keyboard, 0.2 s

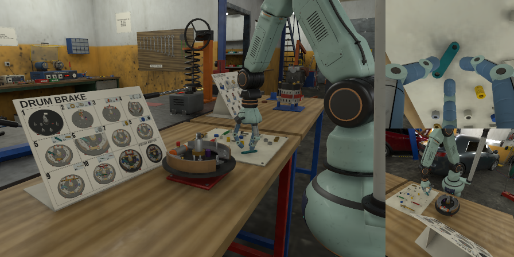R 210 326 1000, 0 100 0, -38 0 93, 32, tips 0 -24 147, 20 12 147, -21 12 147. Base. Camera 355, 0 25 97, 100 1 0

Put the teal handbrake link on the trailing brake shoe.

> f10
